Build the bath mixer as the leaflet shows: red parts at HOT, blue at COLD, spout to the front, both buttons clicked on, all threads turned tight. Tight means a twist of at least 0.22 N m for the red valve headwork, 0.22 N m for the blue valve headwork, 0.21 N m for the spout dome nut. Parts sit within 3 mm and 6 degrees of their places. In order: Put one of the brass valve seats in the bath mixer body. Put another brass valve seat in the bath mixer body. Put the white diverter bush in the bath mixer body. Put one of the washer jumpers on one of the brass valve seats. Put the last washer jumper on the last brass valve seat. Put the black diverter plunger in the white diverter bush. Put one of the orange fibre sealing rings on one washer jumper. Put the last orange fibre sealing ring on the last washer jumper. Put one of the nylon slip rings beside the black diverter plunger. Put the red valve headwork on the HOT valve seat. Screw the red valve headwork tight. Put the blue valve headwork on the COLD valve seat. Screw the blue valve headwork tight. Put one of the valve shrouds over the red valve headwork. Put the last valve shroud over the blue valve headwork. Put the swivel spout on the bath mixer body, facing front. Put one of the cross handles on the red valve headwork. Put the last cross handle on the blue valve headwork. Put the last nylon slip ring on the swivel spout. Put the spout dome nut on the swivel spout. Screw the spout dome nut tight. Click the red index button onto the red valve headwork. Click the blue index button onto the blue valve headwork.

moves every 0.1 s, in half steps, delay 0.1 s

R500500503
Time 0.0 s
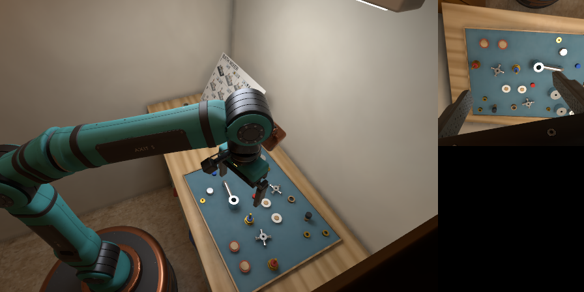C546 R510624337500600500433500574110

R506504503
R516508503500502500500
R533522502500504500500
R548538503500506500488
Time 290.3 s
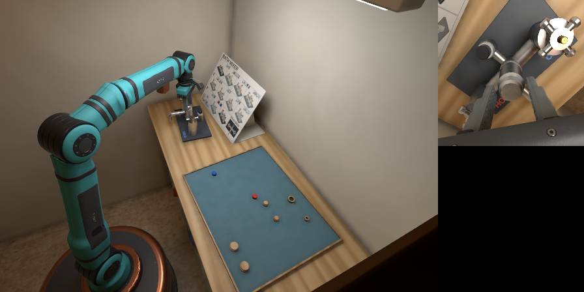C546 R459675491500600500476500403042

hold
hold
hold
R498502498500502500476
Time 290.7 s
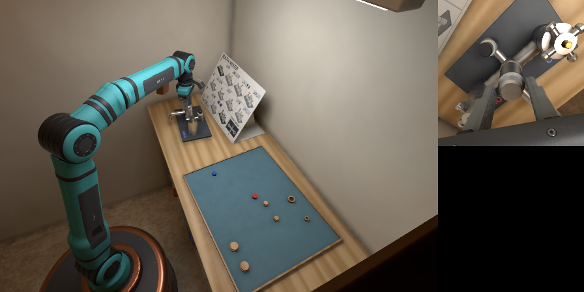C546 R459675491500600500479500402042

hold
hold
hold
R498500500500516500500
R498500500500558500500
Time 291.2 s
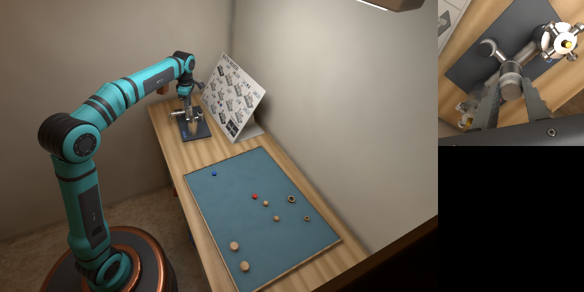C546 R459675491500600500478500403030

R498500500500600500500
R498500501500626500500
R498500501500634500500
R497500500500636500500
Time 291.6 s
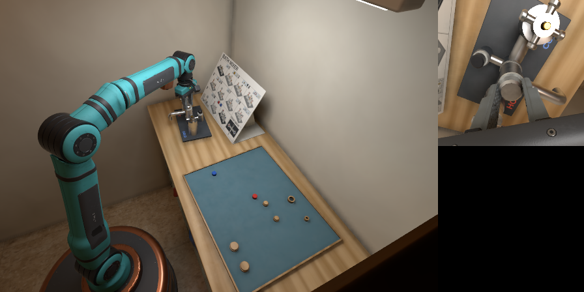C546 R459675491500600500428500430030

R498500499500636500500
R498500499500636500500
R498500499500634500500
R498500500500634500500
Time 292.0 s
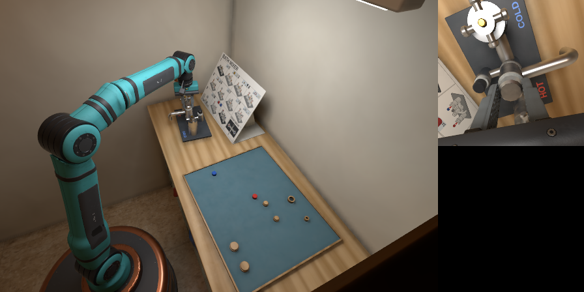C546 R459675491500600500400500505030

R498500500500634500500
R498500501500636500500
R497500499500636500500
R497500500500636500500
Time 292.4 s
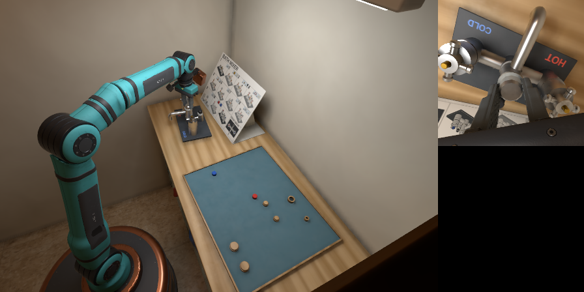C546 R459675491500600500435500576030

R498500499500636500500
R498500499500636500500
R498500500500636500500
R498500500500636500500
